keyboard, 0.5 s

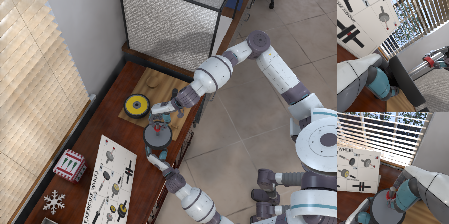R -26 1366 627, -11 93 -36, -94 2 35, 14, tips 22 35 153, 23 82 155, 8 56 78. L -30 1523 609, 8 -1 100, 100 2 -8, 27, tips 23 -34 153, 30 -81 155, 7 -82 154. Base. Camera 1599, 2 89 46, 100 -2 0

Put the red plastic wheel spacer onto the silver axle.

R> a1 f58 x14 index 0 1 0 L> x14
